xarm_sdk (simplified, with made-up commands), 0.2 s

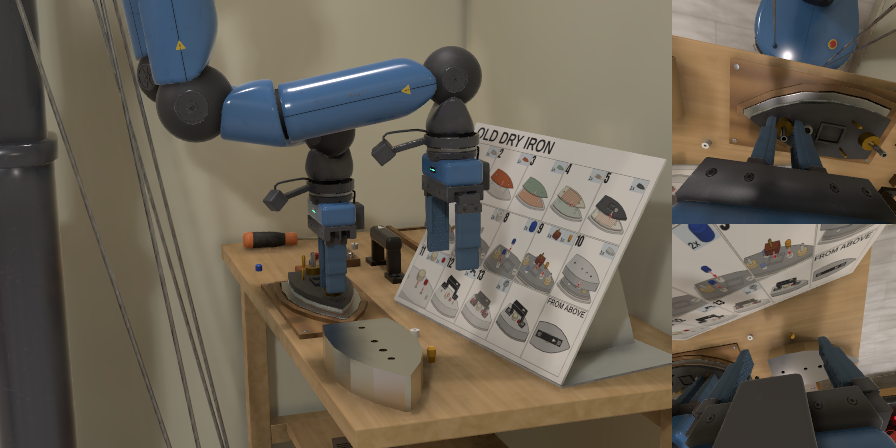R 420 -300 942, 0 0 -100, 0 -100 0, 94. L 317 -81 854, 0 0 -100, 0 100 0, 23. Base. Camera -77 -1615 1296, 25 94 -22, 97 -26 -3
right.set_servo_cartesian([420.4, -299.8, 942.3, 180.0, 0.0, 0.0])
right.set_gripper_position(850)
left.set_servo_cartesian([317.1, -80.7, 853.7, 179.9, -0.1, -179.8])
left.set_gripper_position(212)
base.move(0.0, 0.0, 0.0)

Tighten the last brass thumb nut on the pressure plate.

right.set_servo_cartesian([420.8, -300.2, 941.9, 180.0, 0.0, 0.0])
left.set_servo_cartesian([317.5, -81.8, 853.6, 179.9, -0.1, -205.3])
left.set_gripper_position(2)
base.move(0.2, 0.0, 0.0)
